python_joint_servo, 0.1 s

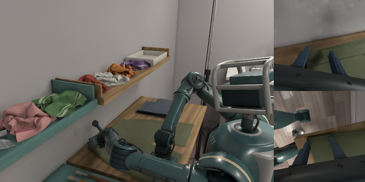R joints 128 -11 -116 103 -53 54 -9, 297 100 830, 0 1 -100, 98 19 0, 50. L joints 95 14 -113 62 -123 30 61, 737 48 837, 78 -24 -58, -30 -96 0, 50. Torso joints 248. Base. Camera -49 805 1509, 53 -78 -33, -83 -56 1
right.servo_j([2.233, -0.189, -2.030, 1.799, -0.933, 0.948, -0.149])
right.gripper.move(0.050)
left.servo_j([1.652, 0.245, -1.978, 1.077, -2.149, 0.527, 1.056])
left.gripper.move(0.050)
torso.move(0.248)
base.move(0.000, 0.000, 0.000)

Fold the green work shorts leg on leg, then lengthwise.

left.servo_j([1.641, 0.243, -1.978, 1.073, -2.163, 0.522, 1.064])
